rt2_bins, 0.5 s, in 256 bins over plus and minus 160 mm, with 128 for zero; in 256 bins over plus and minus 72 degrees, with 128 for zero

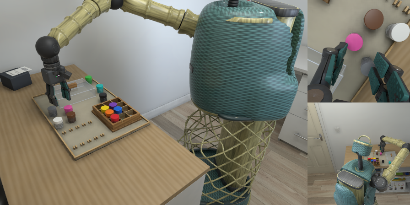R 809 84 98, 0 0 -100, 69 73 0, 51. Base. Camera 494 992 623, -10 -84 -53, -99 11 2

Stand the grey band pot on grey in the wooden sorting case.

0 165 122 117 128 128 114 138 128 128 128
